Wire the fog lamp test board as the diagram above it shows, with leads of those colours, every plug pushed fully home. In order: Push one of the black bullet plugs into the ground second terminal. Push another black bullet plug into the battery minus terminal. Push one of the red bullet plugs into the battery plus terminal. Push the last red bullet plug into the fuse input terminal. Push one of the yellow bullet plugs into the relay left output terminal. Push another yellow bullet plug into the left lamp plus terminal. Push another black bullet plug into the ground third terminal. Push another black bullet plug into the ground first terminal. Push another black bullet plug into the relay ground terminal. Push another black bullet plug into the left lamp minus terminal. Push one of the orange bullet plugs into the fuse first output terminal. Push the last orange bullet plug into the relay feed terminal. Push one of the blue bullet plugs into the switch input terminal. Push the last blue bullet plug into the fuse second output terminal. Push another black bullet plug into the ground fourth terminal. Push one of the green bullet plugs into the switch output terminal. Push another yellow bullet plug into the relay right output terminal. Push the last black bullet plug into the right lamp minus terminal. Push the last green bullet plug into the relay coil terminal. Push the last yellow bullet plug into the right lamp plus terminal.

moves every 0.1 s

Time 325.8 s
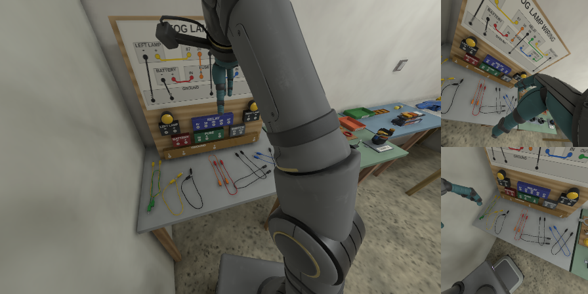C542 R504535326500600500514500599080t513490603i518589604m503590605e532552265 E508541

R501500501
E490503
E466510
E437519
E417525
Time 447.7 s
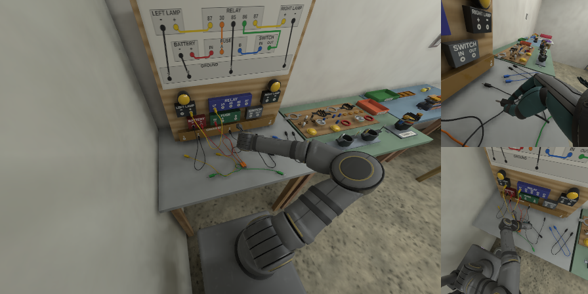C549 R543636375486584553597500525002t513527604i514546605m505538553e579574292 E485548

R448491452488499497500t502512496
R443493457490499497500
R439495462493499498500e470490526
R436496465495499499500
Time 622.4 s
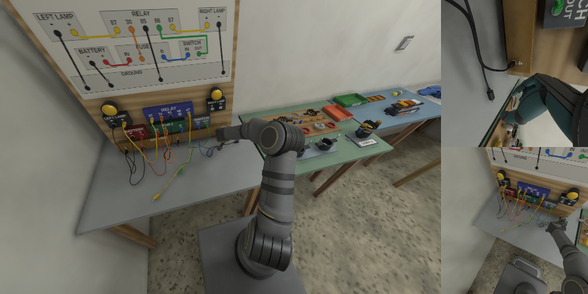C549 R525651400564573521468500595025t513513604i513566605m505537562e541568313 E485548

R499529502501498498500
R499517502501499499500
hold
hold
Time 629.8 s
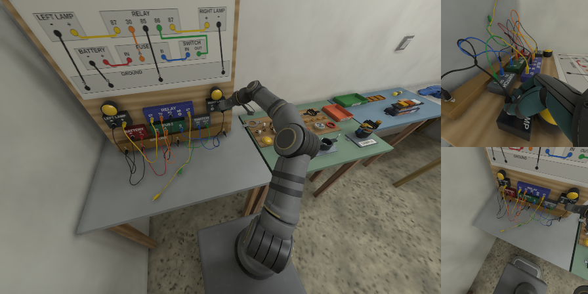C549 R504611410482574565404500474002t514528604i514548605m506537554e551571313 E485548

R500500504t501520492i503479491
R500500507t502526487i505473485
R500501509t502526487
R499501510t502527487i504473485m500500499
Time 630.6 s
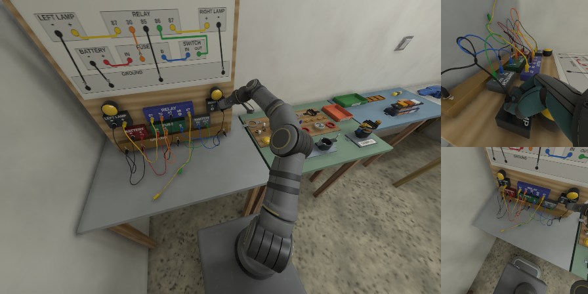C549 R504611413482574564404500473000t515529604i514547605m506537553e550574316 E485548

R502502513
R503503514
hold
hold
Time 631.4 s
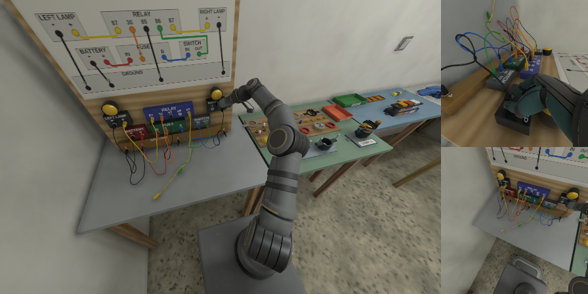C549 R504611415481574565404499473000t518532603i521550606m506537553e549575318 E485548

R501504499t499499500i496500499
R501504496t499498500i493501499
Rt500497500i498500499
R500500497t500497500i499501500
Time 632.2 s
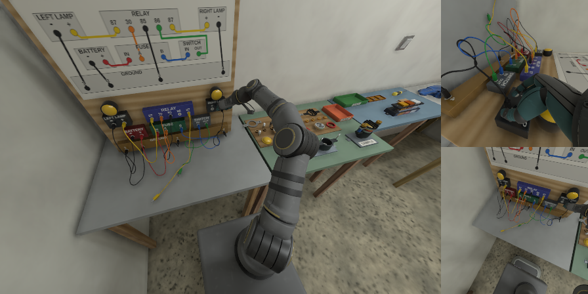C549 R505610410484574565403500475022t514516604i513564605m506536559e551570313 E485548

R493478463493505498500t499496500m500500504
R484475455488508497500
R475475452484510497500t499499500
R469475451481511497500
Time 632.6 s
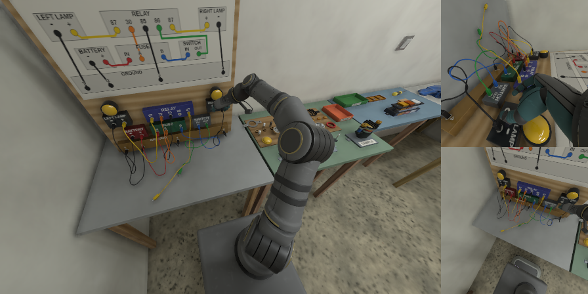C549 R501603398490581558402501482025t513513604i513566605m506536562e548560302 E485548

R466477452479512497500
R464479453478512498500
R463483453478513499500
R463488454478513499500
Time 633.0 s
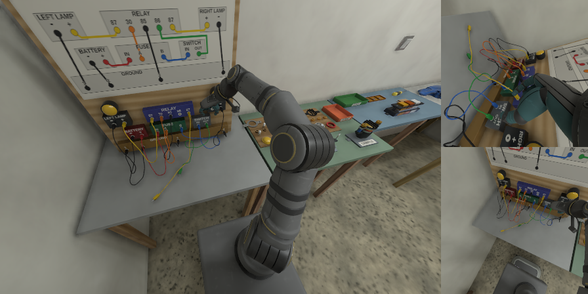C549 R489596380499593537400500497025t513513604i513566605m506536562e540553294 E485548

R463495455478513500500
R462501456478513501500
R461506457478514502500
R461511457478514502500
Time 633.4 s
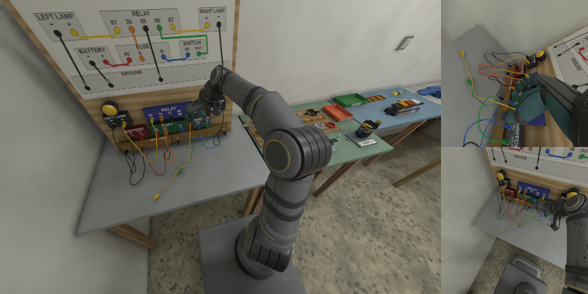C549 R476597365502599513401500511025t513513604i513566605m506536562e535550289 E485548

R460516458479514503500
R460521459479514504500
R459525459480514505500
R459528459480514506500
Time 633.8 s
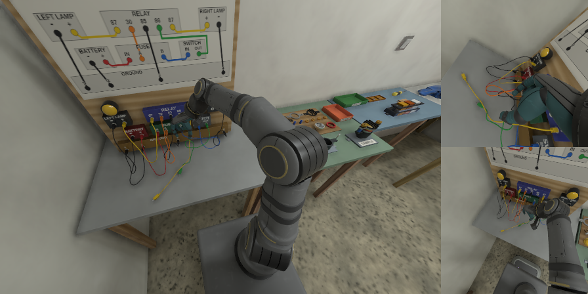C549 R463604352498600491404500527025t513513604i513566605m506536562e532549286 E485548

R459531460480514507500
R459534460480514507500
R460536461480515508500
R461538462481515509500
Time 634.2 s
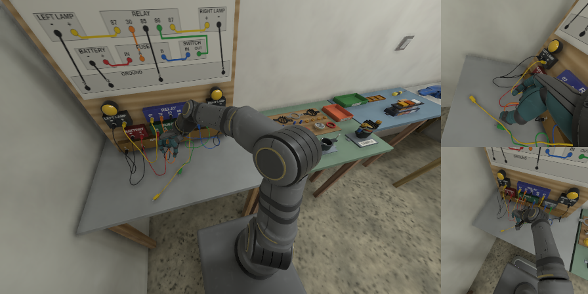C549 R450614338487595471409500541025t513513604i513566605m506536562e530549286 E485548

R463542463481514510500
R465546465482514510500
R470552469482513510500
R475558473483512511500
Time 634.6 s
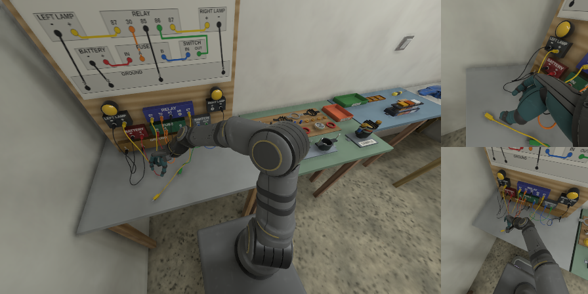C549 R439627328473586457415500553025t513513604i513566605m506536562e529552292 E485548

R483562479485510510500
R489562484488508509500
R495556489492505506500
R500548491
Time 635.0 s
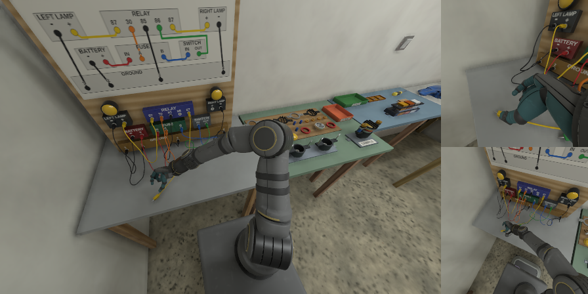C549 R434648321460575448421501561025t513513604i513566605m506536562e534565311 E485548

R502536494
R503526496
R502515498
hold
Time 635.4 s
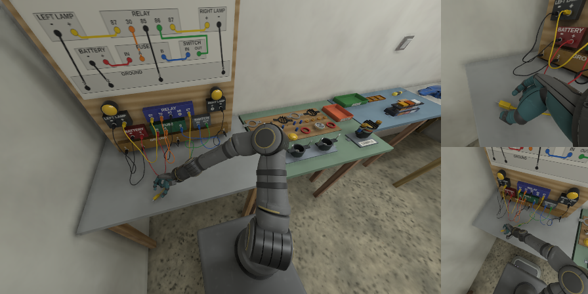C549 R434656320459575447421500562025t513513604i513566605m506536562e538576320 E485548

R501503500
hold
hold
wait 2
R498500500500500501500t500503500i500498500
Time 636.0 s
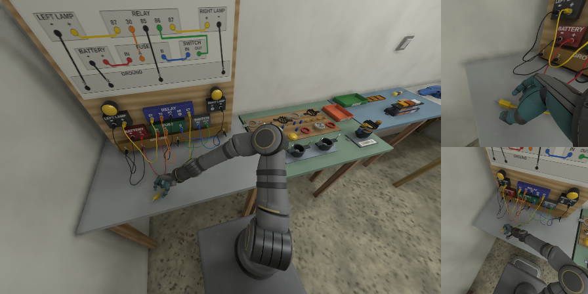C549 R434657320459575447421500562025t513513604i513566605m506536562e538577321 E485548

R494502499t500505500i500495500
R490506498t500505500
R487510497499499501500t500504500i500496500
R489513497t500504500i500496500
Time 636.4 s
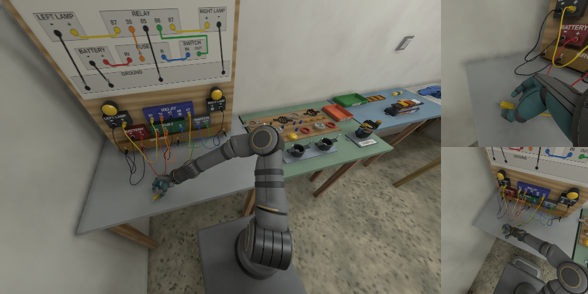C549 R431659319459574447421500561017t513518604i513560605m506536562e537581323 E485548

R493515498500499500500t500504500i500496500
R497513499t500504500i500496500
R499510500t500504500i500496500
R500506500t500504500i500496500
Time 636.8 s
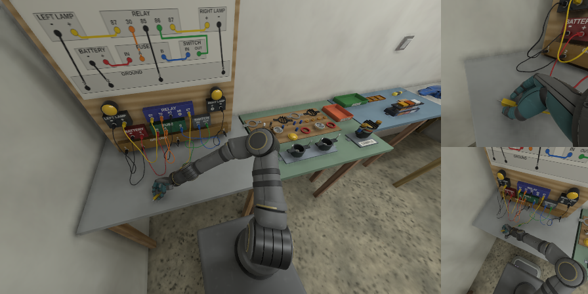C549 R430663319459574447420500561010t513523605i513556605m506536562e535585325 E485548

Rt500504500i500496500
Rt500504500i500496500
Rt499505500i500496500
Rt499505500i500496500
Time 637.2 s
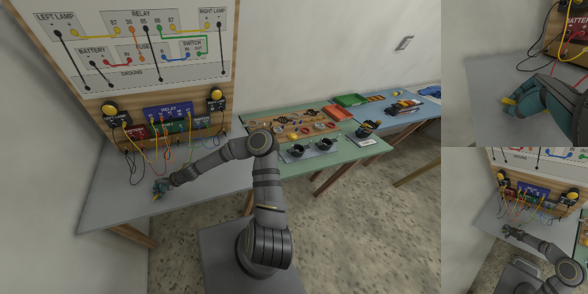C549 R430664319459574447420500561004t514527605i513551605m506536562e535586325 E485548

Rt499505500i500496500
hold
Rt499505498i500496498
Rt500510497i502492497m500500498
Rt500511496i502490496m500500497
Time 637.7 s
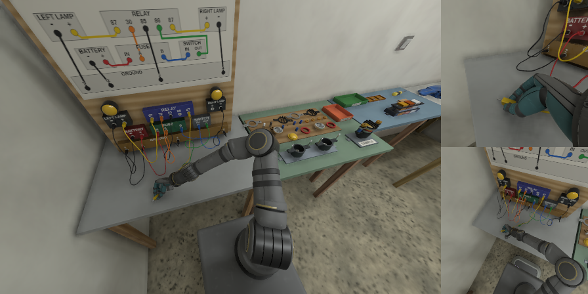C549 R430664319459574447420500561001t514529605i514549605m506536561e535586325 E485548

R501497501t499505498i501496499
R502491501m500500497
R504482501m500500497
R507472500500499500500
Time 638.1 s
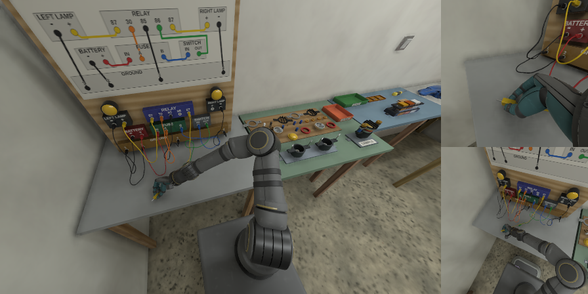C549 R430661319459574447421500561001t513529604i514550605m506536557e536584324 E485548

R513462501500497500500
R522454502500493500500t501505499m500501498
R532450504500490501500
R542449505499487500500t501506498i500494498
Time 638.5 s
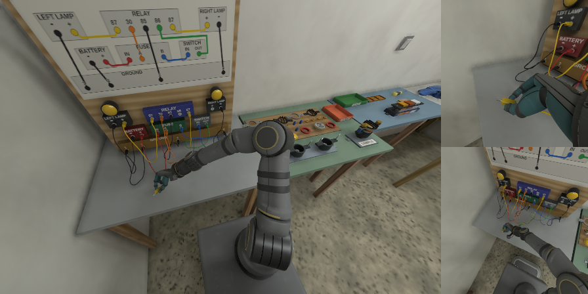C549 R437646320463574445416499555002t513529604i514550605m506537555e536568314 E485548

R551457506499485500500t501507498i501492498m500500499
R559469508499483499500t501509497i501491497m500500498
R563488510499483500500t501510497i501490496
R563507511499484500500t502511497i502489496
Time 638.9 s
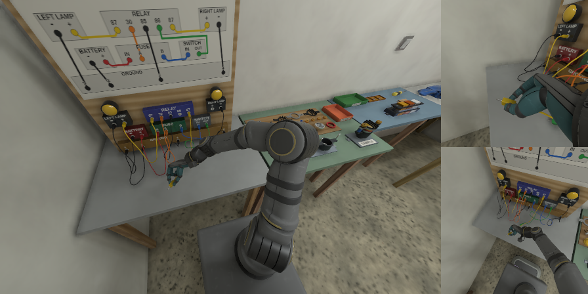C549 R453637321472574439409500542001t513529604i513549605m506537554e541558303 E485548

R558523512499487500500t502512496
R551533511500489500500
R543537510500491500500m500501499
R536538508500493500500t501511496
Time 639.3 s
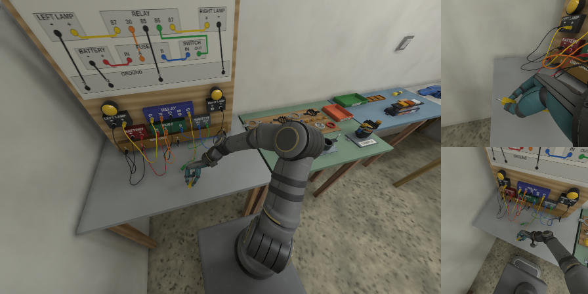C549 R470646324479574436405499530001t514530604i514549605m506538553e547563306 E485548

R528537507500495500500
R519535505
R512532503500498499500
R507527502
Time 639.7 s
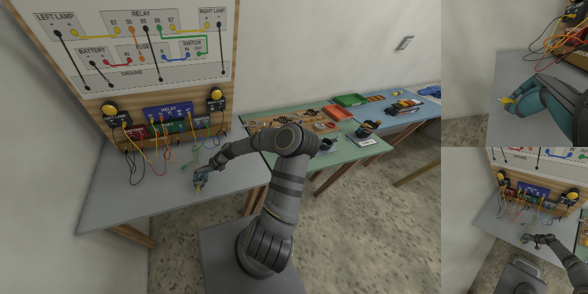C549 R478658326482574435403500525001t514530604i514549605m506538553e550570312 E485548

R504522502t501509497i501490496
R502516501t501505499i500494498
R501510501t500504499i500495498m500499501
R501505501t501505499i501496499m500499502
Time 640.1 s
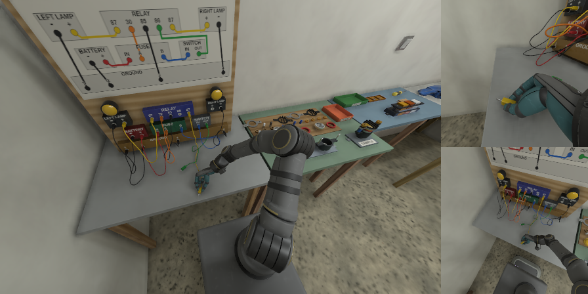C549 R478663327483574435403500525002t514529604i513549605m506538553e551574315 E485548

hold
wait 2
R500500500t500503499i500496499
Rt500501500i500499500
Rt500499500i500501500
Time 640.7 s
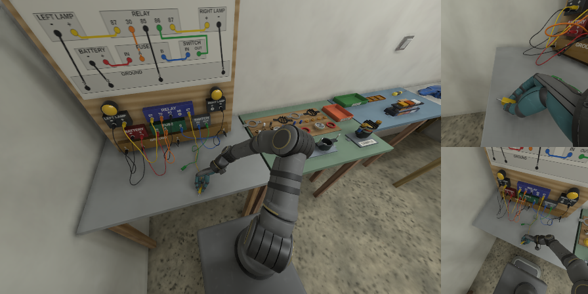C549 R479664327483574435403500525002t514529605i513550605m506537554e551574315 E485548

Rt500499500i500502500
Rt500498500i500502500
Rt500497500i500503500
Rt500493500i500506500m500500501
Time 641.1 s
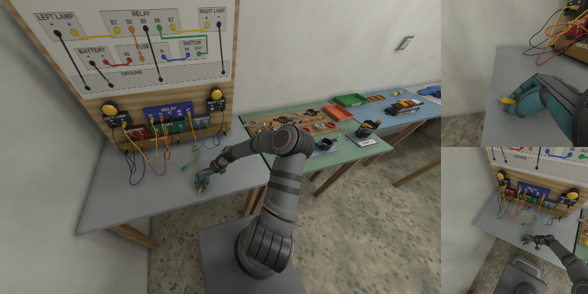C549 R479664327483574435403500525005t514527605i514552605m506537555e551574315 E485548

Rt499487500i499513500m500500502
Rt498486499i499514499m500500505
Rt498488499i499513499m500499506
Rt498492499
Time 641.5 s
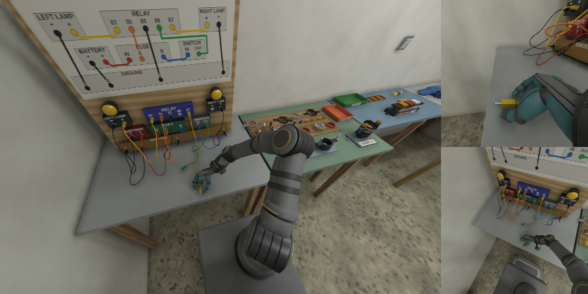C549 R479664327483574435403500525025t513514604i513566605m506537559e551574315 E485548

Ri500500501
Rt499502501i500495501m499500502
Rt500515499i501487499m499500500
Rt502530494i503474494m500500498
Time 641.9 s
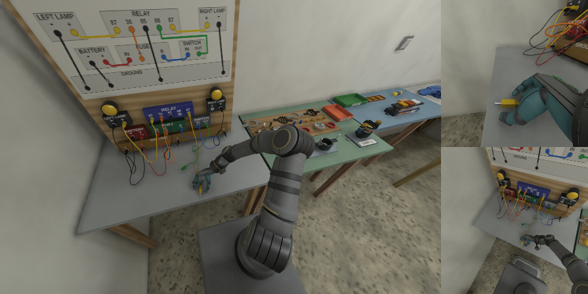C549 R479664327483574435403500525023t513514604i513563605m505536562e551574315 E485548

Rt504540485i505465486
Rt499491502i498509502m500500501
Rt499482503i498516503
R500498500t498480503i498517503
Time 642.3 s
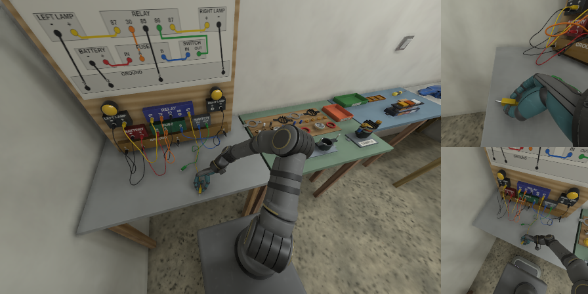C549 R478664327483574435403500525012t513522604i513558605m505536561e551574315 E485548

R500494500501500500500t499488501i499509501
R499489500502501500500t499493500
R497480501504502499500t500501500i500499500
R494473502507504498500t500504500i500497500
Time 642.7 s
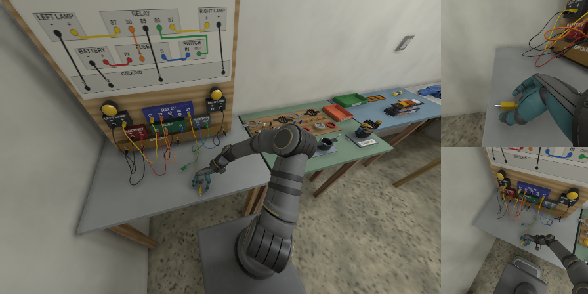C549 R478661327483575436403500526028t512511605i512566606m505536562e551571313 E485548

R490474504512506497500
R486478505516508495500
R483485506519510494500
R481490507520511493500
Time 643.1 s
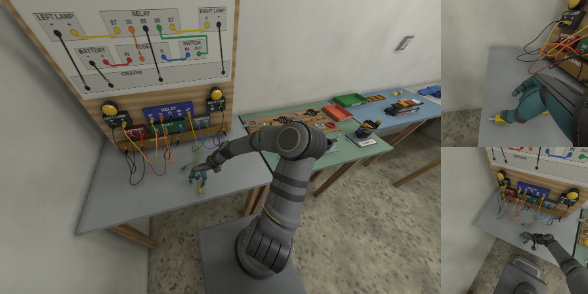C549 R475654328482583447405500532023t513515605i512564606m505536562e548562305 E485548

R480494508520511492500
R480497508520511491500
R480498509520512490500
R480499511520512490500
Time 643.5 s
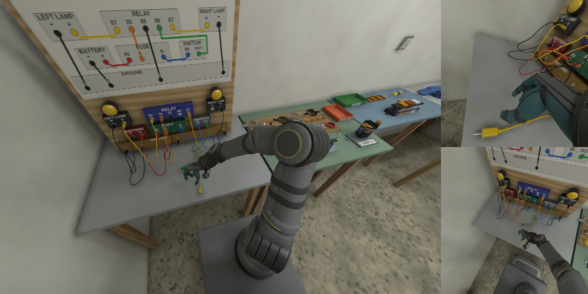C549 R468653332486595472411500545023t513515605i512564606m505536562e543556298 E485548

R479500514519512489500
R478501519518512489500
R477502528516512490500
R477503537514511492500
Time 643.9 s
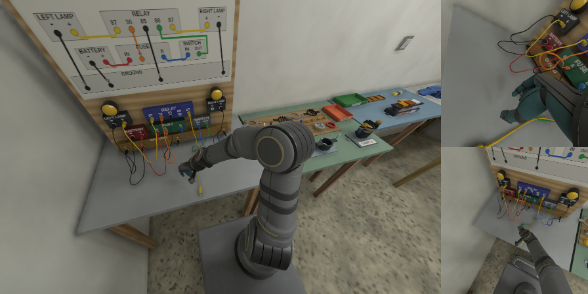C549 R462654338496600492417501556023t513515605i512564606m505536562e530552293 E485548

R480504541511509494500
R484505540508507495500
R489505534
R493505525
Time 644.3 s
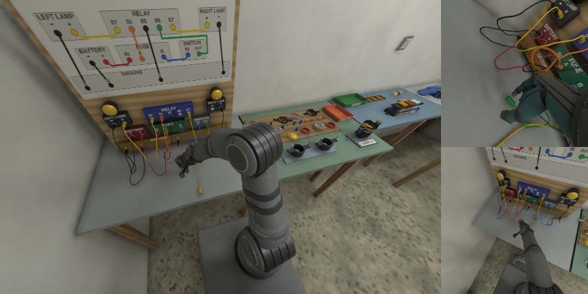C549 R457655349501600501422500563023t513515605i512564606m505536562e517555294 E485548

R496504516
hold
hold
hold
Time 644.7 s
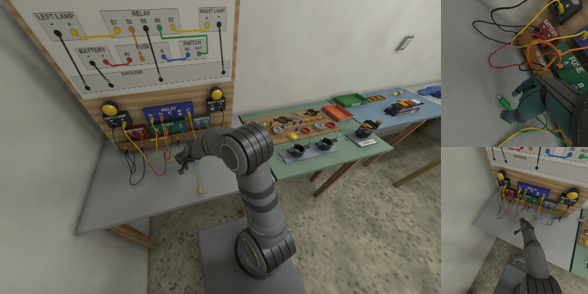C549 R455656355502600503423500564023t513515605i512564606m505536562e515556296 E485548

R501500500
hold
R500502502t500505500i500493500
R499506507
R498510510t500505500i500493500
R498515510t500505500i501492500
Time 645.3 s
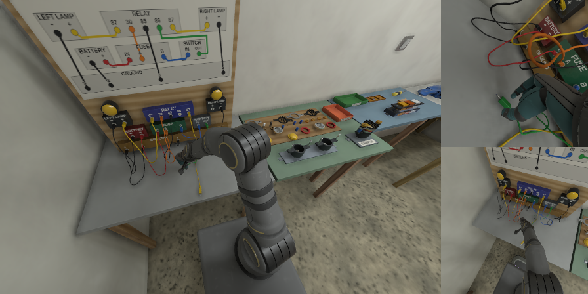C549 R455658356502600503423500564014t513520605i512557606m505536562e514558298 E485548

R498516507t500505500i501492500
R500515503t500505500i501492500
R500511501t500505499i501492499
Rt500506499i501493499
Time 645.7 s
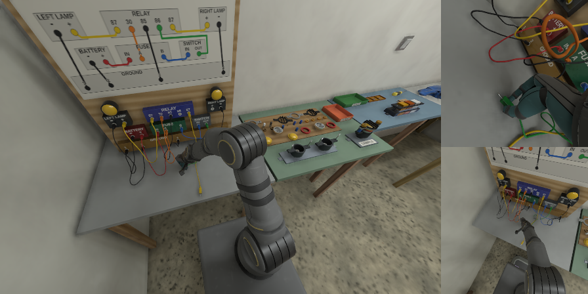C549 R454663357502600503423500564005t513525605i514548606m505536562e514560302 E485548

Rt500505500i500495500
Rt500504499i500495498
Rt501508497i502491496m500500498
R501501501t501512496i502487494m500500497
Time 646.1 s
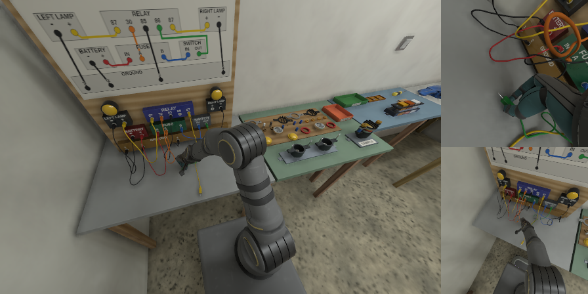C549 R454663357502600503423500564002t513526604i514546605m505536561e514561302 E485548

hold
Rm500500497
hold
Rm500500497
R501499500
R501496499
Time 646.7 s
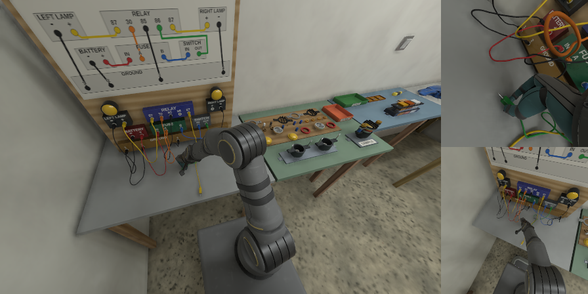C549 R454663357502600503423500564002t513526604i514546605m505536556e514561302 E485548

R501492497m500500498
R502486491
R504483483
R506485473t502512496m500501498
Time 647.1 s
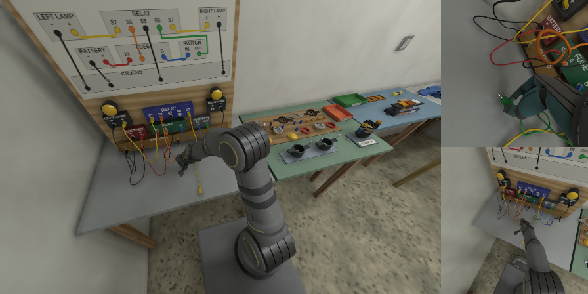C549 R455659354502600503423500564002t512526604i514546605m505537555e514558299 E485548

R507489465
R507495462
R508499463
R506504467
